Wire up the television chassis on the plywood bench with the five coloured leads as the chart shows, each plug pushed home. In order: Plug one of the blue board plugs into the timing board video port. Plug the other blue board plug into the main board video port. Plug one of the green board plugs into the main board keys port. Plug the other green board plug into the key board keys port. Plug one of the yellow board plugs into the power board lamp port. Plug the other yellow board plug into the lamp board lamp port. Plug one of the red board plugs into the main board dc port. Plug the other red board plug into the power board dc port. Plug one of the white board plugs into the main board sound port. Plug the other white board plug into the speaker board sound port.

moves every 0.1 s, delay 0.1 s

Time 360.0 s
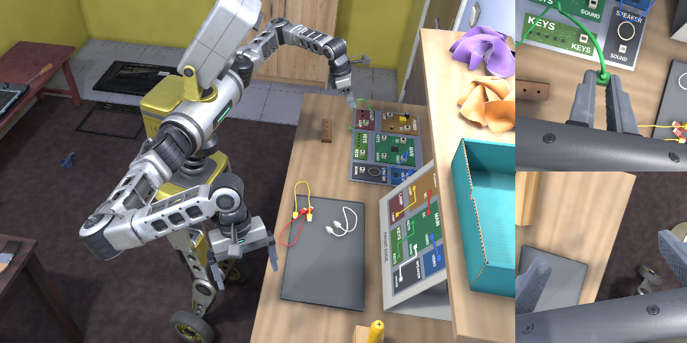C544 R494705383518595475406509468110e419684395 L583731570540590483484489402012e516693635

L553533527503499485500
L551535525502499487500
L547540523502500490500
L542544520501501493500
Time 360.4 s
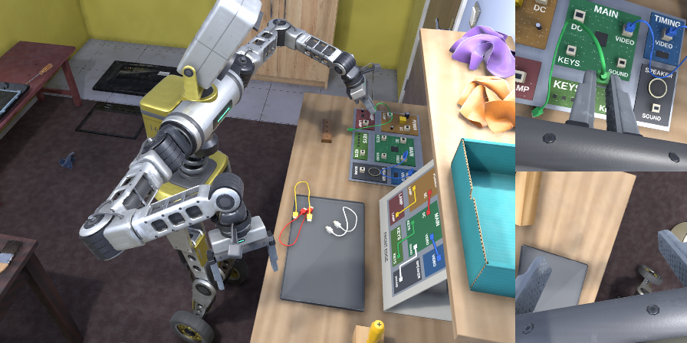C544 R494705383518595475406509468110e419684395 L606745583559580488483497401012e517695634

L532545515500501496500
L522542509
L513533504
L507524501500500500500
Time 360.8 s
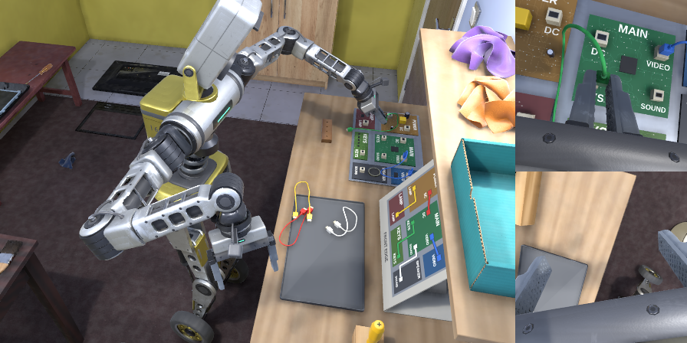C544 R494705383518595475406509468110e419684395 L619764591564576488481500402012e524700630

L504513500
L502505499
L500501499
hold
